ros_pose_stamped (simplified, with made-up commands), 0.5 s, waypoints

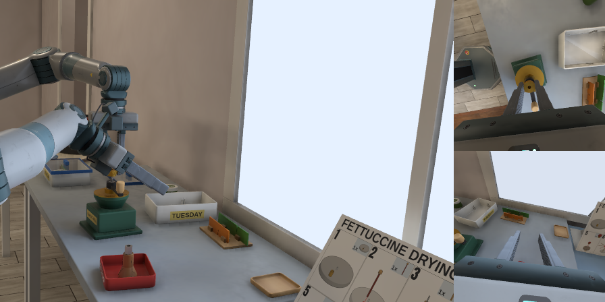R 685 -223 206, 79 20 -57, 25 -97 0, 50. L 619 61 174, 0 0 -100, 99 11 0, 29. Base. Camera 437 -1352 514, 34 92 -18, 94 -33 7
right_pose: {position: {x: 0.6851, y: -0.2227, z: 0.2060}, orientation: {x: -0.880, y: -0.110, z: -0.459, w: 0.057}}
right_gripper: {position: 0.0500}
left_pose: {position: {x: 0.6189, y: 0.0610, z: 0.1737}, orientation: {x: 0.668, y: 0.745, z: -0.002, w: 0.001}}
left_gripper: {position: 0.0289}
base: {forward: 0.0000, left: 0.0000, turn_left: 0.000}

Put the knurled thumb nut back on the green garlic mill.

right_pose: {position: {x: 0.6856, y: -0.2224, z: 0.2058}, orientation: {x: -0.880, y: -0.110, z: -0.459, w: 0.057}}
left_pose: {position: {x: 0.6194, y: 0.0606, z: 0.1672}, orientation: {x: 0.668, y: 0.744, z: -0.002, w: 0.000}}
left_gripper: {position: 0.0000}
base: {forward: 0.0001, left: 0.0001, turn_left: 0.000}
